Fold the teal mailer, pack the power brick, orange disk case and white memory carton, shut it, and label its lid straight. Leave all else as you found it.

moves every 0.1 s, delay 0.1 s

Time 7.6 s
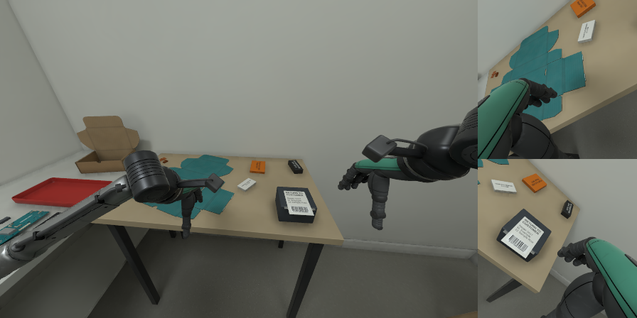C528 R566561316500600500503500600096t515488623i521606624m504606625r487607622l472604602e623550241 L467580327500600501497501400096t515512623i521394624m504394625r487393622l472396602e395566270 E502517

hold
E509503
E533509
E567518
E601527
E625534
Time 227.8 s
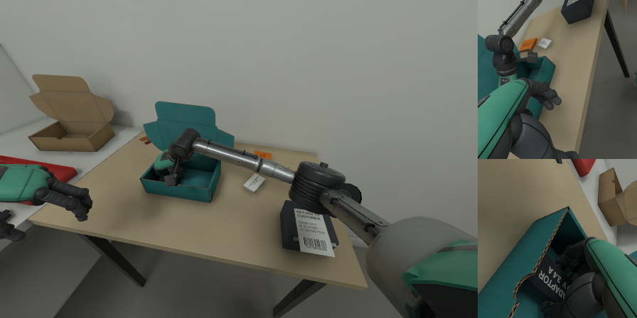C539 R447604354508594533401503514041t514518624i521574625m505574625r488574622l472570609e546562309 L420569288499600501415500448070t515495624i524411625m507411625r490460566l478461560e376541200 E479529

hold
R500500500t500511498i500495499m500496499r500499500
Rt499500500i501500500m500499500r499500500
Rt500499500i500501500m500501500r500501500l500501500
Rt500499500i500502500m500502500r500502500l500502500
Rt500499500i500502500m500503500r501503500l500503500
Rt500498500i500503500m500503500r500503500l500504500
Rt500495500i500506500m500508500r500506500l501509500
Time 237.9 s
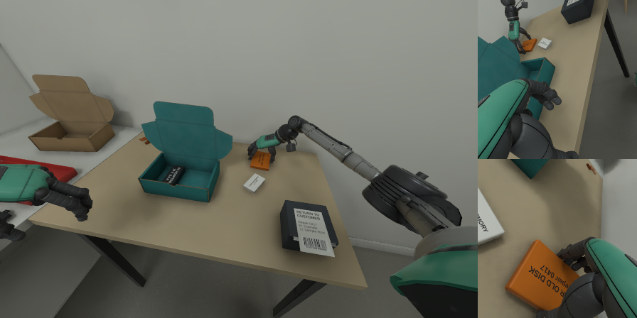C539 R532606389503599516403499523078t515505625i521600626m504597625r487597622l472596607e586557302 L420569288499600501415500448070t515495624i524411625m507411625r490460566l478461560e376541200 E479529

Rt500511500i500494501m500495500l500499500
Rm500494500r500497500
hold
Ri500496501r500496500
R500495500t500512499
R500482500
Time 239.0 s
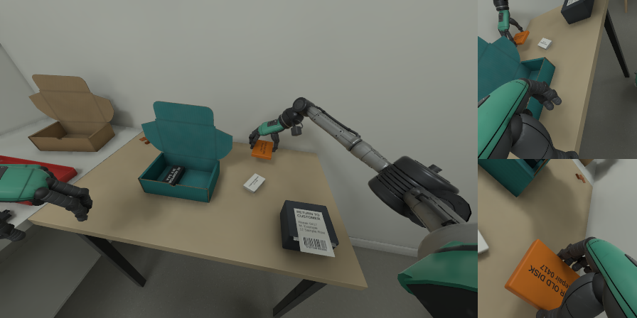C539 R532588388503599516403499523076t516505625i521598626m504596625r487596621l472595607e588551303 L420569288499600501415500448070t515495624i524411625m507411625r490460566l478461560e376541200 E479529

R487475458t498512500r501496501
R485489449
R484497446499499500500
R483499446499498501500r500497500
R482500446
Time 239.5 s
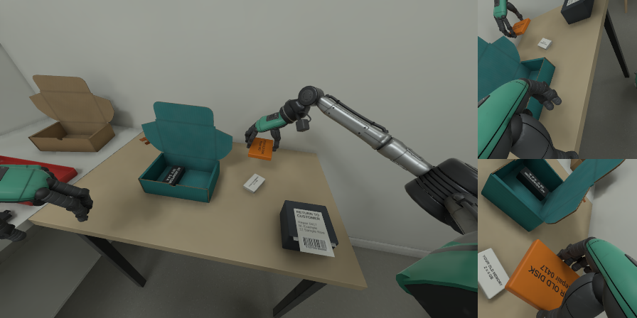C539 R525576366504599517402500521076t515505625i521598627m504596625r487596622l472595607e601547295 L420569288499600501415500448070t515495624i524411625m507411625r490460566l478461560e376541200 E479529

R481500447499499500500
R477499449500499500500
R469500457500498500500
R458501472499498500500e482509517
R449501489499498500500e467514529
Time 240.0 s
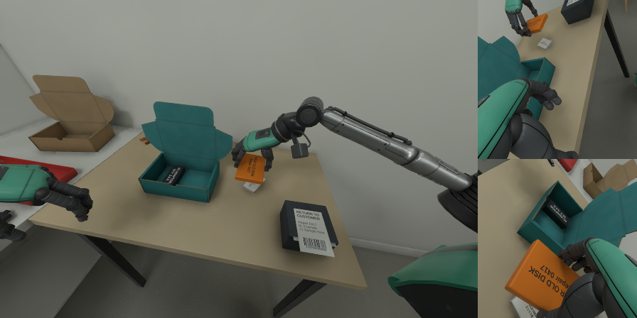C539 R513577340503599517402500519076t515505625i521597627m504596625r487596621l472595607e607545289 L420569288499600501415500448070t515495624i524411625m507411625r490460566l478461560e375541200 E479529

R446500505
R446501514500498501500
R446500518500498501500
R447501519
R448505519501499500500
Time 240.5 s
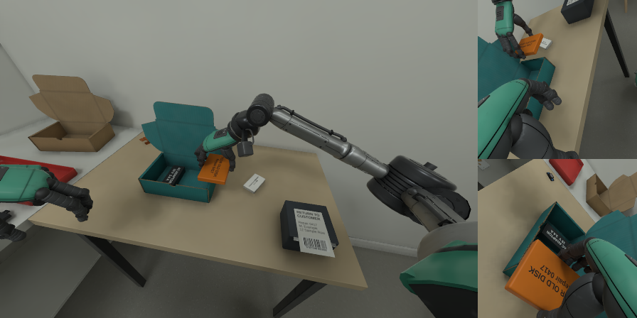C539 R486577342503599516401500516076t515505625i521597627m504596625r487596621l472595607e584553305 L420569288499600501415500448070t515495624i524411625m507411625r490460566l478461560e376541200 E479529

R455510518
R471517514501499501500
R487518509
R497511504
hold
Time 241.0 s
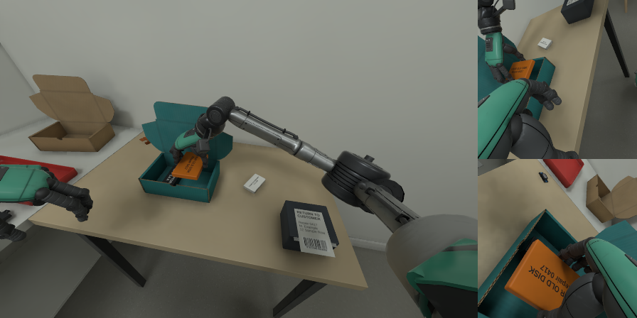C539 R466584349503599516401500514076t515505625i521597627m504596625r487596621l472595607e565556310 L420569288499600501415500448070t515495624i524411625m507411625r490460566l478461560e376541200 E479529

hold
hold
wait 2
R501499500i500498501m501496500
hold
hold
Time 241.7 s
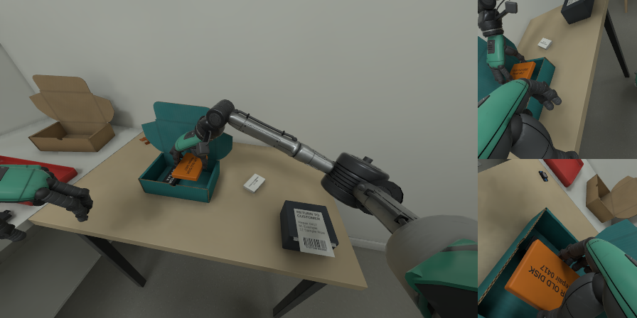C539 R466585350502599516401500514077t515505625i521598627m504596625r487596621l472595607e565556310 L420569288499600501415500448070t515495624i524411625m507411625r490460566l478461560e376541200 E479529

R502510504
R503523507
R502533506
R501535502e502510496
R500532499
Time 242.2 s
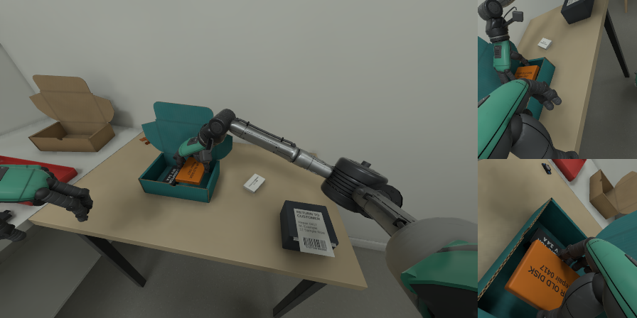C539 R467593352502599516401499514077t515505625i521599626m504596625r487596621l472595607e565559309 L420569288499600501415500448070t515495624i524411625m507411625r490460566l478461560e376541200 E479529

R500525499
R500516499
R500508500
R501507500
hold
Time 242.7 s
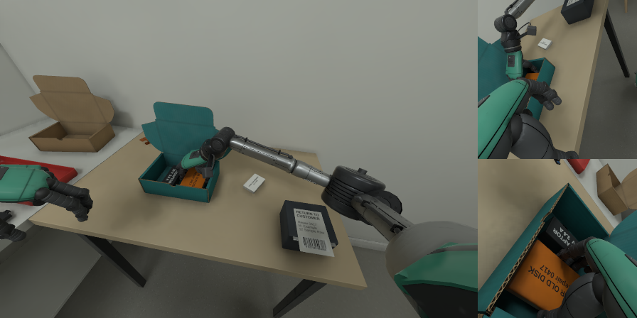C539 R467604352500599517401498514077t515505625i521599626m504596625r487596621l472595607e566563308 L420569288499600501415500448070t515495624i524411625m507411625r490460566l478461560e375541200 E479529

hold
hold
hold
hold
R500498498t500512500i499496501m500495500
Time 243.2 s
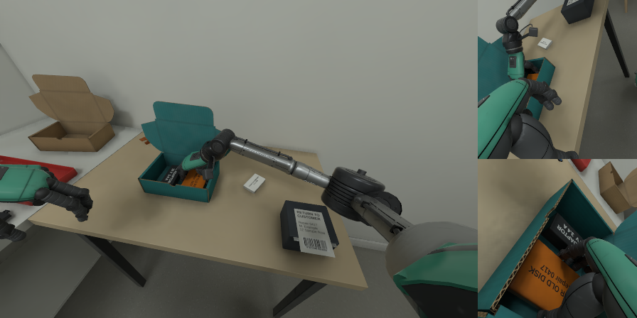C539 R467606352502599516401499514077t515505625i521599626m504596625r487596621l472595607e566563307 L420569288499600501415500448070t515495624i524411625m507411625r490460566l478461560e376541200 E479529

R500498499
hold
hold
R500499499
hold
Rt500506500i500498500m500498500r500498500
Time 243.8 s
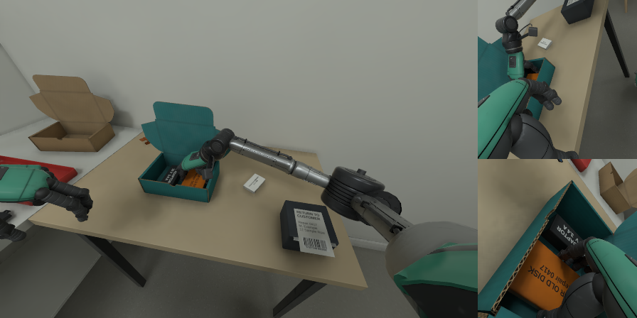C539 R467605352502599516401499514077t515505625i521599626m504596625r487596621l472595607e566563307 L420569288499600501415500448070t515495624i524411625m507411625r490460566l478461560e376541200 E479529

Rt500501500i500501500m501500500r500500501
Rt500499500m500501500r500501500l500501500
Rt500499500i500502499m500502500r500502500l500502499
Rt500499500m500503500r500503499l500502499
Rt500498500m500503500r500503500l500502499
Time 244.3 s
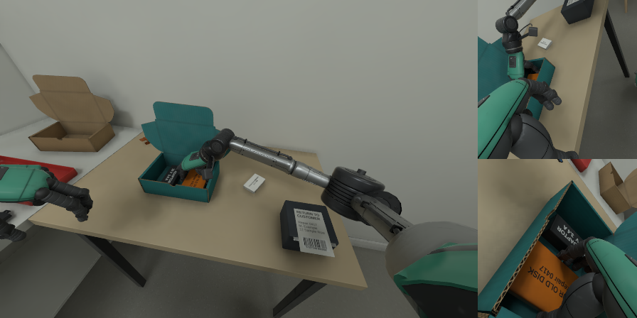C539 R467605352502599516401499514080t515503624i521599626m504597625r487597622l472596606e566563307 L420569288499600501415500448070t515495624i524411625m507411625r490460566l478461560e376541200 E479529

Rm500503500
Ri500504499m500503500
hold
Ri500505499m500503500
Ri500501499
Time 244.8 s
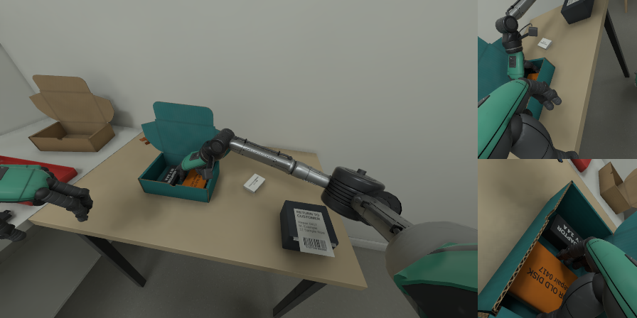C539 R467605352502599516401499515084t515501624i521601626m504600626r487600622l472598605e566563307 L420569288499600501415500448070t515495624i524411625m507411625r490460566l478461560e376541200 E479529

Ri500499500m499502499
Ri500498500
hold
R500500500t500501500i500501500m500501500
R500501500
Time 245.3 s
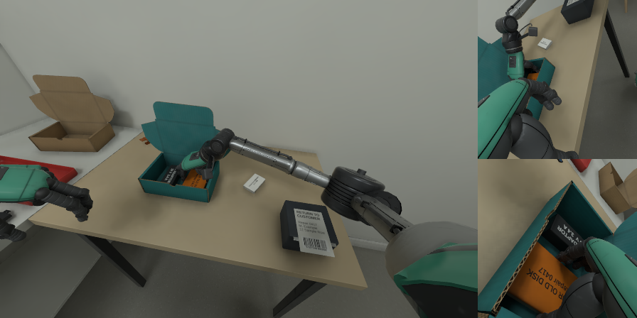C539 R467605352502599516401499514083t515500624i520596627m503601625r487600622l472598605e566563307 L420569288499600501415500448070t515495624i524411625m507411625r490460566l478461560e376541200 E479529

Rm501500500
hold
Ri500499500
Ri500497500m500499500
R500498500i501504498m500497500r500497500l500502499
R500490500i501500498m500494500r500495500l500498501
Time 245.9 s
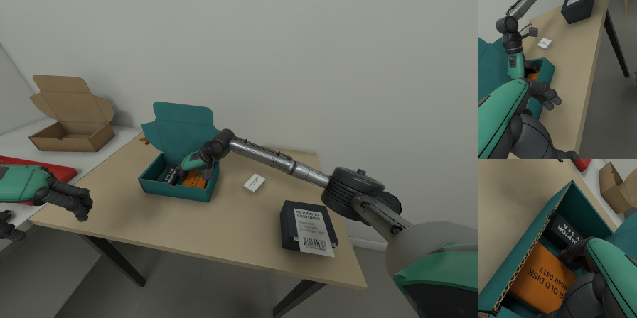C539 R467605352502599516401499514082t515501624i520595627m504600625r487600622l472598605e566563307 L420569288499600501415500448070t515495624i524411625m507411625r490460566l478461560e376541200 E479529

R500480500l500495502
R500467500t499500500i500496500m500495500r500495500
R500458500t500502500i500499500m500499500
R503454496t500507500i500497500m500499500
R509454493499501500500t500501500i500497500m500498500
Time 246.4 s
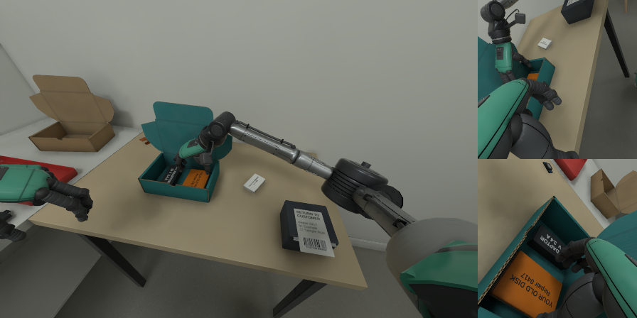C539 R467590352502599517401499514077t515502624i521595625m504594625r487592622l472594607e566559309 L420569288499600501415500448070t515495624i524411625m507411625r490460566l478461560e376541200 E479529

R525467491498504500500t500503500e524486499
R542482491498506501500t500497500i500498500m500498500l501498501
R551493491497507501500
R553497491497507501500
R552500491497507500500l500501500
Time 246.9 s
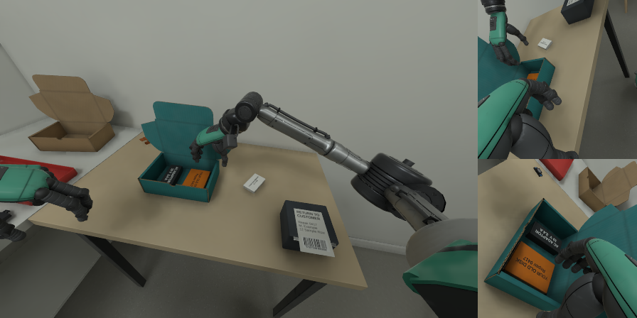C539 R485578347502599513403498523073t515503624i521591625m504592625r487592622l473592608e580553307 L420569288499600501415500448070t515495624i524411625m507411625r490460566l478461560e375541200 E479529

R552500492497508500500
R552500496496509501500
R552500501495511501500
R545500512495513502500
R536501522494515502500
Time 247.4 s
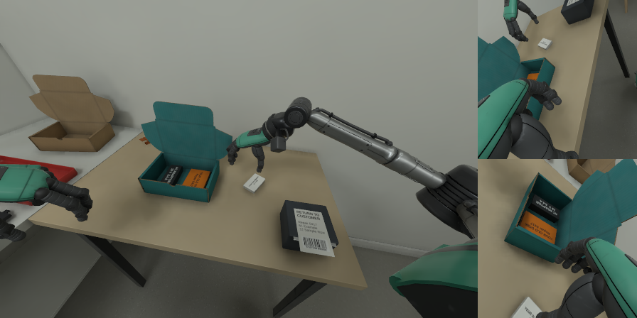C539 R512578345501600507408499539074t515502624i521591625m504592625r487592622l472593608e603548293 L420569288499600501415500448070t515495624i524411625m507411625r490460566l478461560e376541200 E479529

R525511528494515501500
R517521528495514501500e499501501
R509526517
R503524506500503500500
R500515500
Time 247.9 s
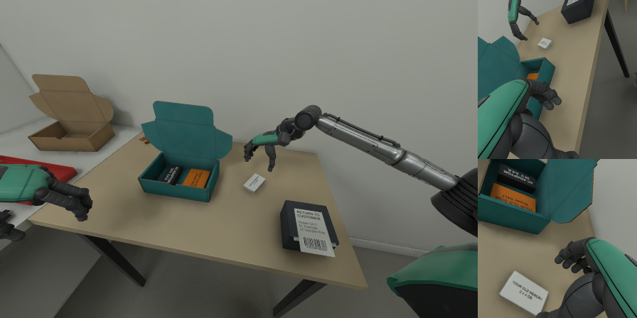C539 R522586356499600499418500558074t515502624i521591625m504592625r487592622l472593608e607547289 L420569288499600501415500448070t515495624i524411625m507411625r490460566l478461560e376541200 E479529

hold
hold
R499511498
R498522496500501500500
R498529496
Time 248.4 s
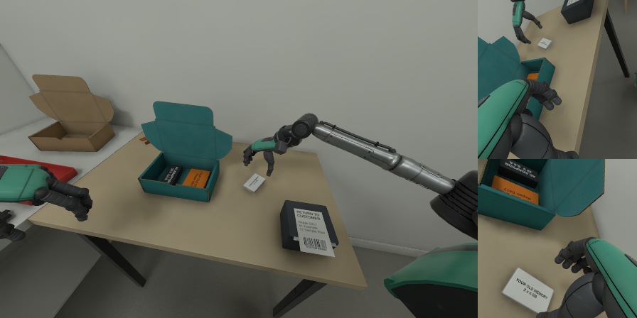C539 R522592355499600499419500558074t515502624i521591625m504592625r487592622l472593608e607548289 L420569288499600501415500448070t515495624i524411625m507411625r490460566l478461560e376541200 E479529

R498529497500502500500
R499525498
R499518498
R500512499
R500509500
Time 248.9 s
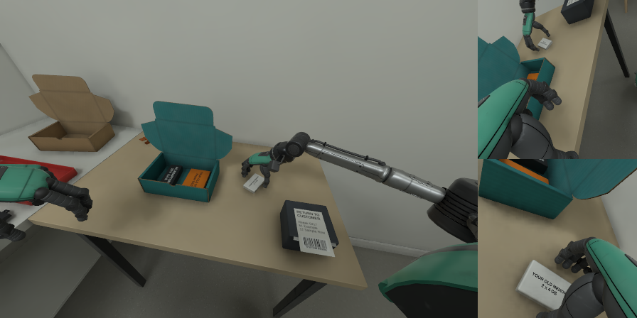C539 R521605354499600499420500560074t515502624i521591625m504592625r487592622l472593608e606551288 L420569288499600501415500448070t515495624i524411625m507411625r490460566l478461560e376541200 E479529

R500505500
R500501500
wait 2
Rt500505500i500493500m500494500r500494500l500495501
Rt500511500i500488500m500489500r500489500l500489501
Rt500512500i500487500m500488500r500488500l500489501
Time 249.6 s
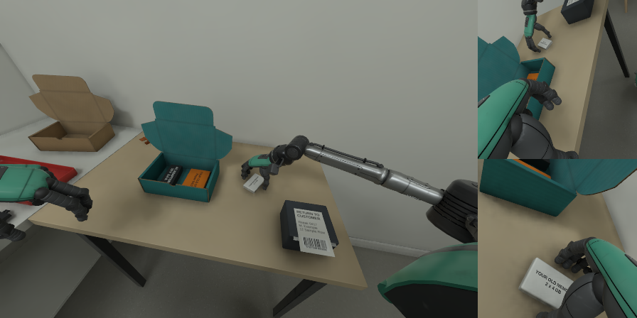C539 R521606354499600499420500560072t515503624i521590625m504591625r487591622l473592608e606552288 L420569288499600501415500448070t515495624i524411625m507411625r490460566l478461560e376541200 E479529

Rt500511500i500488500m500488500r500488500l500489500
Rt500509500i500495500m500495500r500495500l500495500
Rt500498500i500501500m500495500r500495500l500495500
Rt500501500i500499500m500501500r500495500l500496500
Rt500506499i500496500m500499500
